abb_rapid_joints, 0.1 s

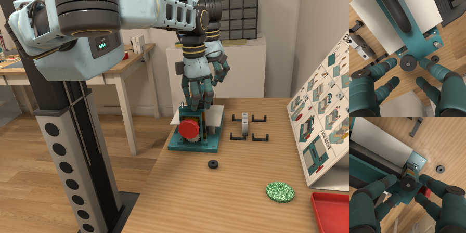R joints 106 34 -110 113 -82 75 -46, 412 -92 944, 0 0 -100, 51 -86 0, 35, tips 19 -25 131, 19 26 131, -19 21 130, -19 -22 131. L joints 85 37 -88 109 -94 91 -141, 430 95 944, 0 0 -100, -84 55 0, 34, tips 19 26 132, 19 -25 131, -19 -22 130, -19 22 130. Torso joints 692. Base. Camera 546 -757 1257, -26 85 -46, 96 24 -10
T_ROB_R: MoveAbsJ [106.4,34.4,-110.0,112.8,-81.5,75.4,-46.1], vmax, fine, tool0;
T_ROB_R: g_MoveTo 35.0;
T_ROB_R: Set_thumb [18.5,-25.4,131.1];
T_ROB_R: Set_index [18.6,25.8,131.1];
T_ROB_R: Set_middle [-18.6,21.4,130.2];
T_ROB_R: Set_ring [-18.6,-21.9,130.5];
T_ROB_L: MoveAbsJ [85.4,36.5,-87.6,108.8,-93.8,90.7,-141.0], vmax, fine, tool0;
T_ROB_L: g_MoveTo 34.4;
T_ROB_L: Set_thumb [18.8,25.6,131.5];
T_ROB_L: Set_index [18.6,-25.0,131.4];
T_ROB_L: Set_middle [-18.6,-22.1,130.4];
T_ROB_L: Set_ring [-18.6,22.3,130.3];
Set_torso [692.2];
Set_base [0.0,0.0,0.0];

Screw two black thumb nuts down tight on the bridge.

T_ROB_R: MoveAbsJ [105.3,36.0,-109.2,112.7,-82.5,76.2,-86.3], vmax, fine, tool0;
T_ROB_R: g_MoveTo 34.3;
T_ROB_R: Set_thumb [18.5,-25.1,131.1];
T_ROB_R: Set_index [18.6,25.3,131.1];
T_ROB_R: Set_middle [-18.6,24.3,130.5];
T_ROB_R: Set_ring [-18.6,-25.0,130.8];
T_ROB_L: MoveAbsJ [84.6,37.2,-86.9,111.3,-94.3,91.3,-100.8], vmax, fine, tool0;
T_ROB_L: g_MoveTo 34.5;
T_ROB_L: Set_thumb [18.8,25.2,131.5];
T_ROB_L: Set_index [18.6,-25.0,131.3];
T_ROB_L: Set_middle [-18.6,-23.8,131.3];
T_ROB_L: Set_ring [-18.6,24.0,130.6];
Set_base [0.1,0.1,0.0];
